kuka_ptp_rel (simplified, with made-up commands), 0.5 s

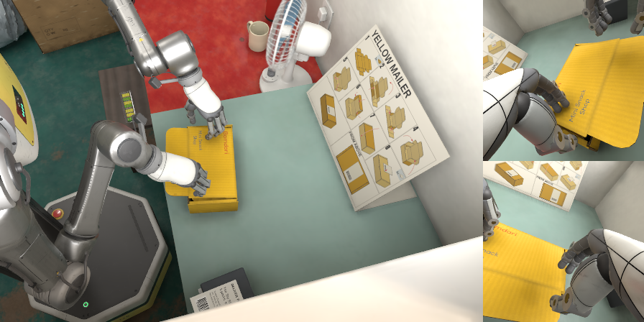R joints -8 11 -41 138 -33 -107 63, 379 -192 914, 4 7 -100, 81 -59 -1, 45, tips 14 20 134, 25 82 135, 7 82 136, -12 82 131. L joints 50 34 -77 115 44 -56 32, 485 -42 877, -13 3 -99, -44 89 8, 47, tips 13 -19 135, 25 -83 136, 7 -82 135, -11 -82 131. Torso joints 813. Base. Camera 287 -607 1823, 24 40 -89, 89 -45 4

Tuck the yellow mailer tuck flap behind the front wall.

R: PTP_REL {A1 -0.83, A2 -6.89, A3 -11.29, A4 -11.53, A5 -10.91, A6 -1.31, A7 6.89}
R: GRIP(46.1)
L: PTP_REL {A1 2.38, A2 -1.30, A3 -1.23, A4 -1.69, A5 3.54, A6 -1.91, A7 -1.77}
L: GRIP(46.0)
